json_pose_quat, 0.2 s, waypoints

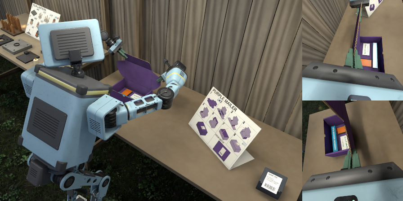R 663 -181 190, 0 67 -74, 100 -2 -3, 2. L 652 88 286, 22 -76 -61, -94 1 -34, 2. Base. Camera -751 -1021 1324, 66 42 -62, 56 -83 4
{"right": {"position": [0.663, -0.181, 0.190], "rotation": [0.259, -0.671, -0.649, -0.248], "gripper": 0.002}, "left": {"position": [0.652, 0.088, 0.286], "rotation": [0.181, 0.581, -0.685, 0.400], "gripper": 0.002}, "base": [0.000, 0.000, 0.000]}

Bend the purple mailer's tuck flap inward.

{"right": {"position": [0.664, -0.181, 0.187], "rotation": [0.262, -0.673, -0.647, -0.245], "gripper": 0.000}, "left": {"position": [0.640, 0.088, 0.276], "rotation": [0.071, 0.504, -0.707, 0.492], "gripper": 0.000}}
